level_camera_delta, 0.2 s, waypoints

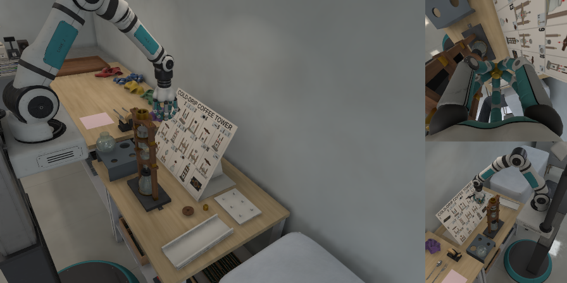R -180 621 1170, 0 100 0, 76 0 -64, 19, tips 0 -18 145, 17 -6 145, 10 14 145, -10 14 145, -16 -5 145. Base. Camera 1012, 3 54 84, 100 -6 0

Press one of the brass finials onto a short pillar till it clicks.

R430430490500503500485t500520486i474509481m483477480r517476479l526509481 B500499500
